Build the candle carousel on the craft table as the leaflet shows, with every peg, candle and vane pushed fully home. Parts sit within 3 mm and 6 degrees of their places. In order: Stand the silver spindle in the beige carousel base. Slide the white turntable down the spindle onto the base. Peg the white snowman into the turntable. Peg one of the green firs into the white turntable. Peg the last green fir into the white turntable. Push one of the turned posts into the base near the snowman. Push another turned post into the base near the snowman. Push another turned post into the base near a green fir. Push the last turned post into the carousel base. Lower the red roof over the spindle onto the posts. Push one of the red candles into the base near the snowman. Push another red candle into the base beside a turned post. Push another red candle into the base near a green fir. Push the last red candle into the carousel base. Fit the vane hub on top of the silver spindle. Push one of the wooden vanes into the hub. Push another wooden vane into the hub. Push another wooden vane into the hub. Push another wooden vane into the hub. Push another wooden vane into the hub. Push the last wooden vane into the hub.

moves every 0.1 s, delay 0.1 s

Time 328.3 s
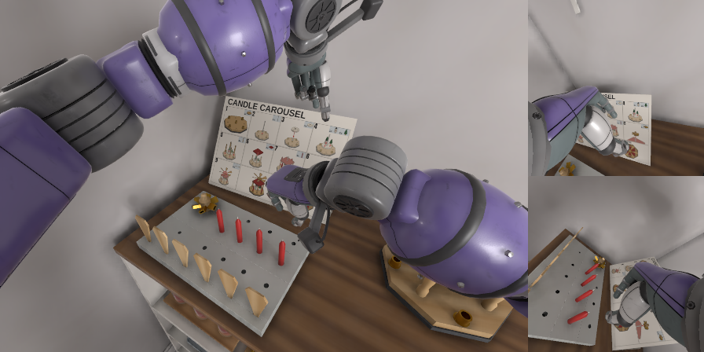C536 R510584332517595526434491574013t515527624i516566625m506543574r490540566e583565276 L530541370532595504510501400032t515485624i515420626m506456574r490460566e453521310 E509536

R495524499498500494500t499497501i499504501m500500501r500500501
R500516501499500497500
R501511501
Rt500499500
hold
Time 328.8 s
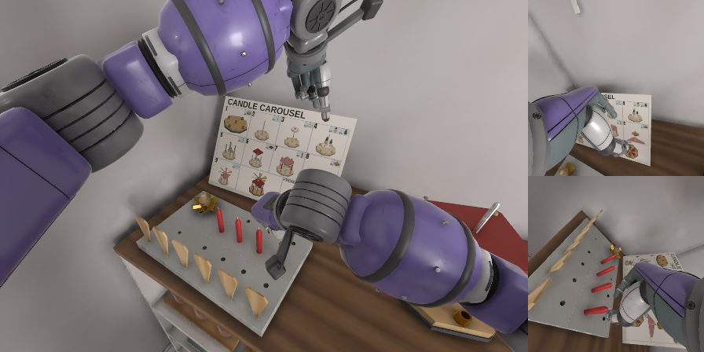C536 R509593331526594523434500575014t515527624i515568625m506544574r490540566e580567277 L530541370532595504510501400032t515485624i515420626m506456574r490460566e453521310 E509536

hold
hold
R500500500
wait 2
R502508502
R504516503
R505519503
